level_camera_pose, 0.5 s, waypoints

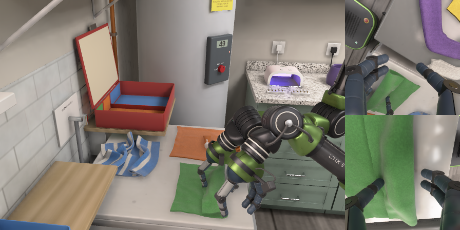R 152 601 775, 0 100 0, 99 0 -13, 66, tips 0 -42 146, 12 41 146, -12 41 147. L 161 510 566, -8 100 -3, -92 -9 -38, 49, tips 0 34 146, 12 -33 147, -12 -33 146. Base. Camera 628, 0 42 91, 100 -1 0
R538650444500600500599500487066t500500500i500500500m500500500 L540627392492600497408491462049t500500500i500500500m500500500 B500500500

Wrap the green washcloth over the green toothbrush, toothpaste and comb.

R536651444500600500599500487066t500499500 L540627392492600497408491462050 B500500501
